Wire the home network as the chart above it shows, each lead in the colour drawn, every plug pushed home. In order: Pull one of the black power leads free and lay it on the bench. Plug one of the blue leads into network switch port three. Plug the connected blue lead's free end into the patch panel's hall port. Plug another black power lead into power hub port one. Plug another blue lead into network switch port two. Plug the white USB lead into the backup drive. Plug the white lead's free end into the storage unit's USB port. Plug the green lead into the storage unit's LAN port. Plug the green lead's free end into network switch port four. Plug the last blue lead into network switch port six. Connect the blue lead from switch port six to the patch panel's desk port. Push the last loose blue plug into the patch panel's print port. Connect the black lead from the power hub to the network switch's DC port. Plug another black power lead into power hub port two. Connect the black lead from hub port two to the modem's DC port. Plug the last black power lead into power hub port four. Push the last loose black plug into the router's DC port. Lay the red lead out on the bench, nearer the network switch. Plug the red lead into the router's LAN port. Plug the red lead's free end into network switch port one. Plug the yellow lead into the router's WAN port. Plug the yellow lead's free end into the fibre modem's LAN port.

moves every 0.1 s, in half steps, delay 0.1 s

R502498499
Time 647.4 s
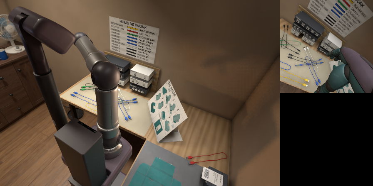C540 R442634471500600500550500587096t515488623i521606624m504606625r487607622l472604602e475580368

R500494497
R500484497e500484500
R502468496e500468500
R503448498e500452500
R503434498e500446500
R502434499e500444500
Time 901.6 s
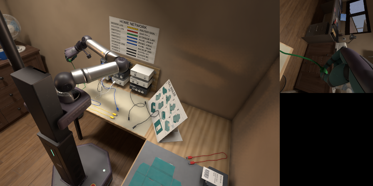C540 R375659531465581547421500439003t515534624i516559626m507545563r490543556l478542551e481629472

R568400423501544502500
R573406423501544502500
R573406420498544501500
R573408423498544501500
R573408423500544500500
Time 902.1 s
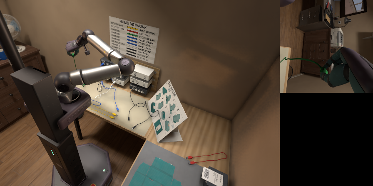C540 R390639516480581555406500467003t515534624i516559626m507545563r490543556l478542551e488616442

R575412426500544500500
R585430429500544500500
R595456437498544501500
R603504455499544498500
R602548478499546498500
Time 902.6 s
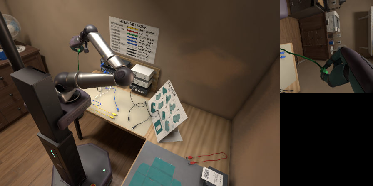C540 R411628502500581559400500500003t515534624i516559626m507545563r490543556l478542551e487615411

R595584497499546498500
R591600508500546500500
R587606510500544500500
R586608511500542500500e470528428
R584608512500538500500e475530439
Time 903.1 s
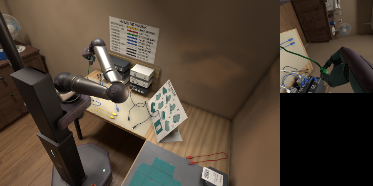C540 R428646504516581556404499529003t515534624i516559626m507545563r490543556l478542551e481623391

R585608514499534498500e481528452
R587608513501524497500
R585610514501516497500
R581614519
R573618525500504500500
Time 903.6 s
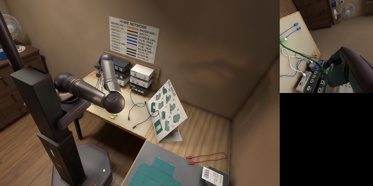C540 R446669506526581553410500544003t515534624i516559626m507545563r490543556l478542551e479632384

R560622534
R546626541
R530628547e525560553
R520628554e527562559
R514628556e524564563
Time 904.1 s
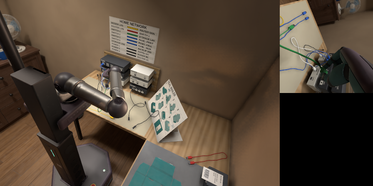C540 R456694515526581553411499545003t515534624i516559626m507545563r490543556l478542551e483645392

R513626557e520568564
R513626561e516572569
R514622566e512574577
R516612579e512568587
R519596591e508564596
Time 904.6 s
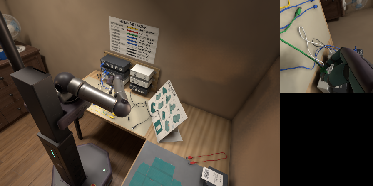C540 R459720528526581553411499545003t515534624i516559626m507545563r490543556l478542551e487659406

R524574605e508552606
R525556609e503546610
R524536601e501534599
R518524582e497526580
R512512552e497516551
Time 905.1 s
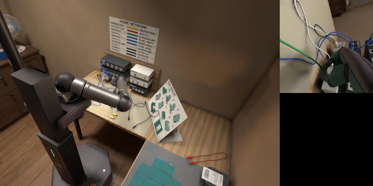C540 R464732549526581552410500545003t515534624i516559626m507545563r490543556l478542551e487668427

hold
Rt502518493i503481492m500500499
Rt501511497i502488496
hold
hold
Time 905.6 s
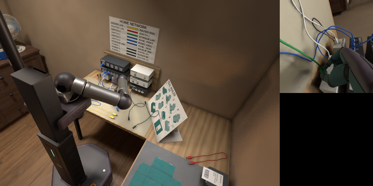C540 R465733552526581553411500545004t515533624i516559626m507545562r490543556l478542551e487669430

hold
hold
R497498499
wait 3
R501500502499500506500
R503500505497500509500
R506500508
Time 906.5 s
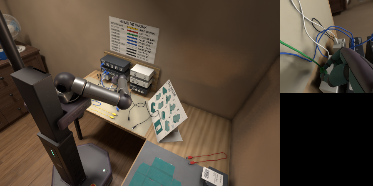C540 R465733553524582552411498545004t515533624i516559626m507545562r490543556l478542551e487670430

R503500508499500506500
R503500508
R503498508
hold
hold
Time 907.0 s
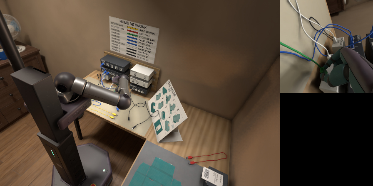C540 R466733554522583552411496545004t515533624i516559626m507545562r490543556l478542551e486671432

Rt502514495i502487495
Rt502517494i503485494
Rt502519493i503482493
Rt501512496i502488496
Rt501515495i502485495
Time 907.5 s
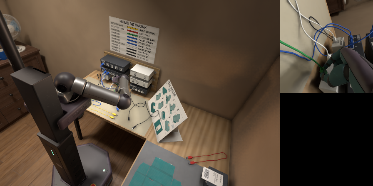C540 R466733555522583552411496545004t516533624i516559625m507545562r490543556l478542551e486671432

R500498500498500501500t502519493i504481492
R501498502498498501500t501516495i503484494
R503498505498496501500e502494510
R505500507500494500500e502494513
R506500508500494500500t502520493i502481492e504488517
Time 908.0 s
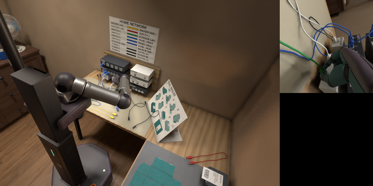C540 R467733555521583551410496543004t516533624i517559625m507545562r490543556l478542551e487671433

R507500510502494499500t502524491i503477490e501494516
R507500510500492500500t503527489i505474488e500498514
R510498510t502530487i505471486
R509498513500494500500t502533485i504468483
R510500515502496499500t502534483i506467481
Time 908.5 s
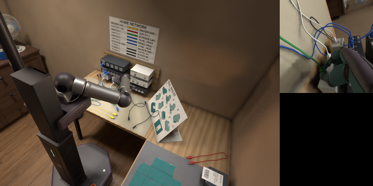C540 R467733556518583552408496539002t517534624i516559625m507545562r490543556l478542551e487670436

R511500516i506467482
R511500516
hold
hold
hold
R503500505t500517494i503481493
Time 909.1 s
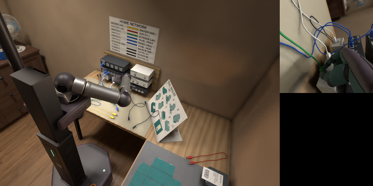C540 R468732557517583553407496537002t519535624i517559625m507545562r490543556l478542551e487670437

R499498498t499500500i500499500
Rt500498500i499502500
Rt500496500i499504500
Rt499494500i499505499m500500502r500499502l500499501
Rt497494500i499505499m500499507r501497503l501497504
Rt497497500i499503499m500498508r500498506l501498507
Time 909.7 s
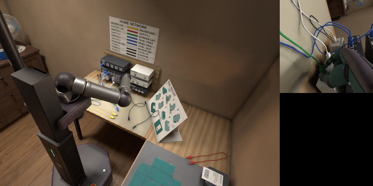C540 R468732557518583553408496538010t518529624i516565625m507545563r490542557l478541551e487670436

R497496495m499499508r500499504
R490478482m499499504l501500505
R484460467498498501500i500499501m500500502r500500502l500500506
R478450454496486501500m500500502r500500502l500500504
R477450450494470502500i500499500r500500502l500500501
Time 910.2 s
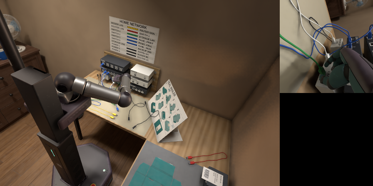C540 R467729554518583553407496537013t516527624i515567625m506543572r490540563l479539561e488667432

R479460456491458501500m500501502r500500502l500500499
R483470465490452502500r500500502l500500498
R485480471490450502500
R487484477488450501500
R488486479488448501500
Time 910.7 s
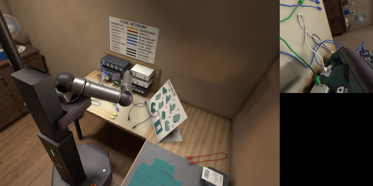C540 R463722546502586551401496509013t516527624i515566625m507544574r490540566l478539560e489664435

R487486482487450499500
R487486482487450499500
R487486482489450498500
R489486484491450497500
R489488484489450495500
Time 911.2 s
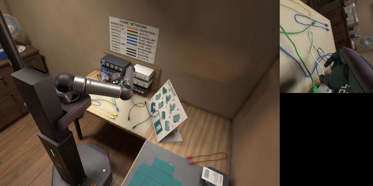C540 R460720542486590541403496474013t516527624i515566625m507544574r490540566l478539559e489660446

R486488483489450495500
R486490483489450495500
R485488481491450494500
R486490483490450492500
R486488483492450491500
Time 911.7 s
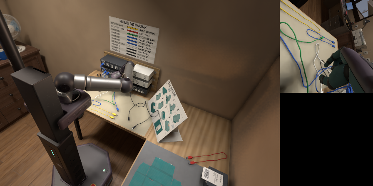C540 R457718539476593528418497443013t516527624i515566625m507544574r490540566l478539559e487654457

R484490484492450491500
R483488483492450491500
R485490481492450491500
R485490481493450490500e483460546
R483488483496450491500e483444546
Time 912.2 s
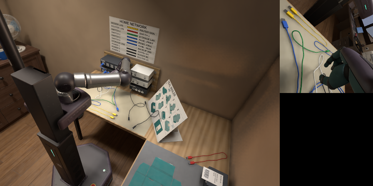C540 R454716535475596514443497418013t516527624i515566625m507544574r490540566l478539559e484649467

R482488481496450491500
R482488481496450491500
R482490481495450489500
R483490483496450488500
R482490481499450488500e467410547
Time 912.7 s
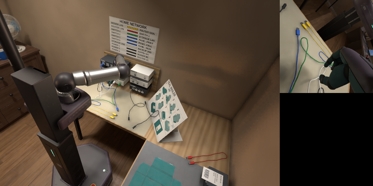C540 R450714530479598502478497402013t516527624i515566625m507544574r490540566l478539559e480640475

R480490482499450488500e465404544
R480490482499450488500e459400543
R479492480500450490500e465434534
R480492482500450490500
R479490480502450489500
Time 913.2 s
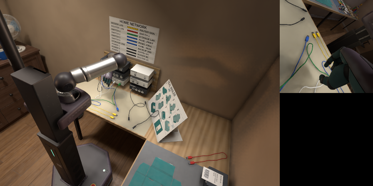C540 R447713527486599496510497401013t516527624i515566625m507544574r490540566l478539559e473623482

R479492480502452489500
R477492482505450489500
R477494482505450489500
R479492483506450491500
R477494482506450491500
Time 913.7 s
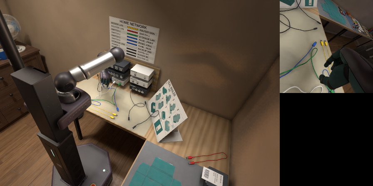C540 R443711524496600495544498410013t516527624i515566625m507544574r490540566l478539559e470617485

R479494483506450491500
R477494482506450491500
R476494483507450493500
R476494483507450493500e490480502
R476496483508450494500
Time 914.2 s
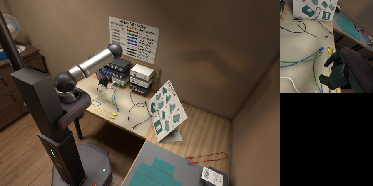C540 R439710521502600499572498431013t516527624i515566625m507544574r490540566l478539559e466611486

R477496484510452493500
R477498484511452495500
R477498484511450495500
R477498484509450496500
R477498484510450498500
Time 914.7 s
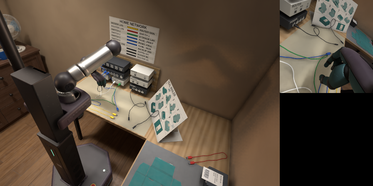C540 R434710518505600508591498460013t516527624i515566625m507544574r490540566l478539559e464607486

R477498484510450498500e495484493
R475498485510450498500e500486493
R475500485512450499500
R476500487512450499500
R479500488510450500500
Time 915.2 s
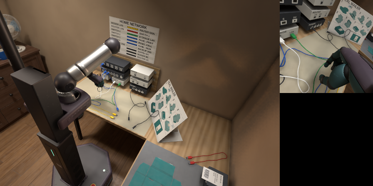C540 R429710516503599517600498494013t516527624i515566625m507544574r490540566l478539559e464604484

R479502488511450502500
R479502488509450503500
R478504486511450505500
R479506488509450503500e517498479
R479508488511450505500
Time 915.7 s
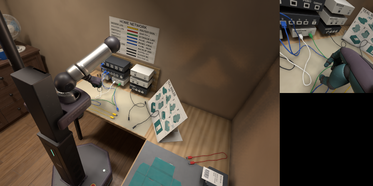C540 R425710514494597523596499529013t516527624i515566625m507544574r490540566l478539559e465601481

R480510489511450505500
R482512488511450505500
R483512490509450506500
R484516491510450508500
R485516493508450509500
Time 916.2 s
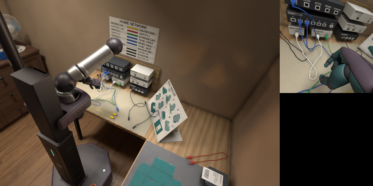C540 R420713513482595525580499560013t516527624i515566625m507544574r490540566l478539559e470601475

R488520494508450509500
R489520495507450510500e539514441
R492522496507450510500
R495524496507450510500
R496524498505450511500
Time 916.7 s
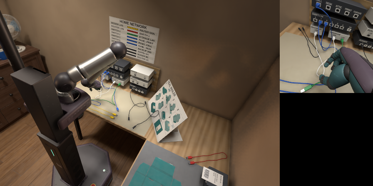C540 R418717512468592521554500584013t516527624i515566625m507544574r490540566l478539559e477604464

R499526498504450509500
R500524500504450509500
R500524500504452509500
R500518500503466508500
R501510497
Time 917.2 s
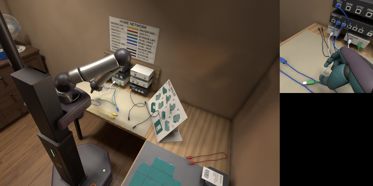C540 R417722512456589511523500597013t516527624i515566625m507544574r490540566l478539559e484609452

hold
R499498498500498500500
hold
hold
hold
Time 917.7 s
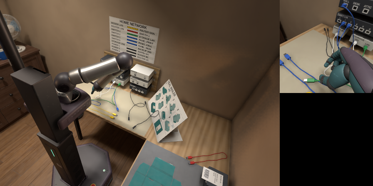C540 R417723512454588508517500598013t516527624i515566625m507544574r490540566l478539559e485610451

R498508501499484503500
R498520501500468507500
R499534503500456510500
R503544501500454510500
R503558501500460507500
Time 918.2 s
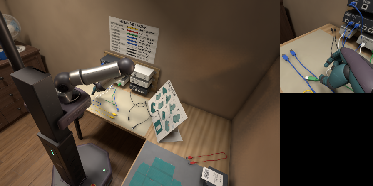C540 R416727512450586498497500600013t516527624i515566625m507544574r490540566l478539559e489621443

R503568501500470507500
R500554500501482504500
R500532500
hold
hold
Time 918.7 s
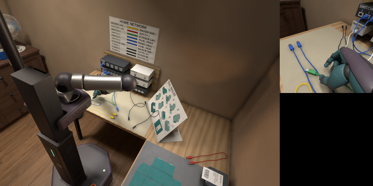C540 R417737512448585491484500599013t516527624i515566625m507544574r490540566l478539559e492638436

hold
hold
R478506496
R459514494
R448526495
R453536496
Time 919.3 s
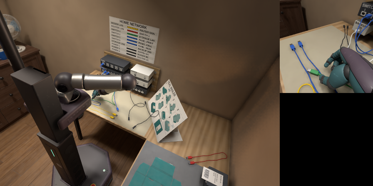C540 R412739511448585491484500599013t516527624i515566625m507544574r490540566l478539559e492638442

R469538497
R483536497
R495524496
R498514494
R501504494
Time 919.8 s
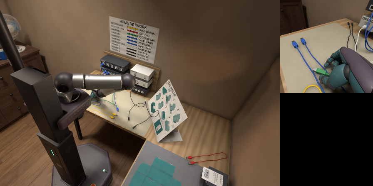C540 R408745511447585491484500599013t516527624i515566625m507544574r490540566l478539559e491643446

hold
Rt499503500i500497500m500500499
Rt500507498i501492498m500500497r500500497l501501498
Rt500506499i501493499
Rt499497501i499503501m500500501r500500501l500500501
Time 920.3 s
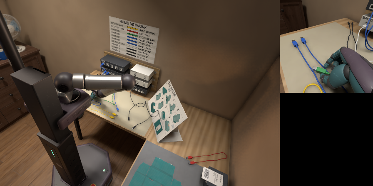C540 R409745511448585491484500599004t516533623i516561624m507544572r490540564l479540558e491643446

Rt499494502r500500502
Rt499494501i499507501r500500502
Ri499506501
Rt499496500
Rt499500500i499502500
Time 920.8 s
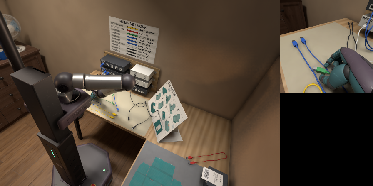C540 R409745511448585491484500599013t515527624i515566625m507544574r490540566l478539560e491643446

Rt500504500i500496500
Ri500495500
Rt500505500
Rt500504500i501494500
Rt500504500i501493500
Rt500504500i501493499
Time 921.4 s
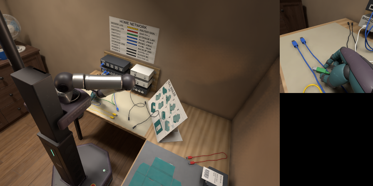C540 R409745511448585492484500599005t515533624i516562626m507544574r490540566l478539560e491643445

Rt500504500i501492499
Rt500503499i501493498
Rt500508498i501489497m500500498r500500498l501500498
Rt500513496i502484495m500500497r500500497
Rm500500497r500500497l501501497
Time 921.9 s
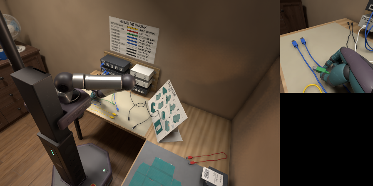C540 R409745511447585492484500599001t516534625i516557626m507544573r490540565l479539559e491643445

Rm500500497r500500497
Rt501513496m500500497r500500497l501500498
Rm500500497r500500497l500500498
hold
Rm500500497r500501497l500500498
R498496497t501517495i503482493m500500497l500501498
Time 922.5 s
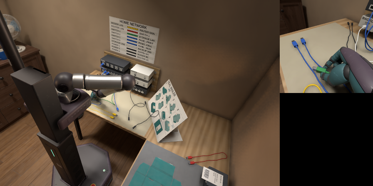C540 R409745511447585492484500599001t515535625i516557626m507544567r490540559l479540554e491643445

R498478497t502525490i505474488m500500497l500501498
R498456497t503528488i506471486m500501498r500501498l500501498
R499438498i506471486m500501498
R499436498l500501499
R499454498r499501499l500501499
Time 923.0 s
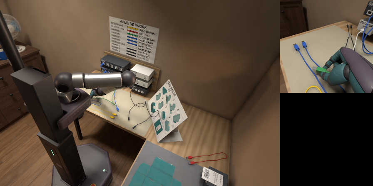C540 R409737511448585492484500599000t515536624i516556626m507545563r490541557l478541552e491634446

hold
hold
hold
R500496500500502500500
R511482505494508499500
R522468511489516498500
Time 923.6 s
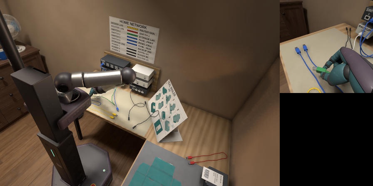C540 R409734511448585492484500599000t515536624i516556626m507545563r490542556l478542551e491630446

R527460515482526498500
R526464513476534500500
R522470511472538502500
R520472511471540503500
R520474511471542503500
